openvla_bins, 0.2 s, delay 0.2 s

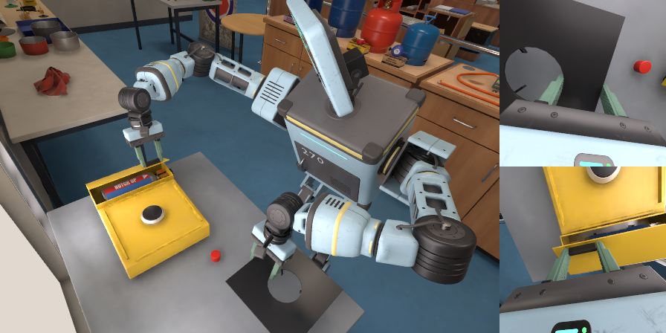R -330 -22 956, 7 86 50, -79 35 -50, 50. L 38 273 784, -22 81 54, -68 -52 51, 64. Base. Camera 792, 8 -75 -66

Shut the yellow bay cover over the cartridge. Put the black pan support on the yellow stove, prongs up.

130 139 133 134 126 132 109 128 122 123 128 128 128 127 128 128 128
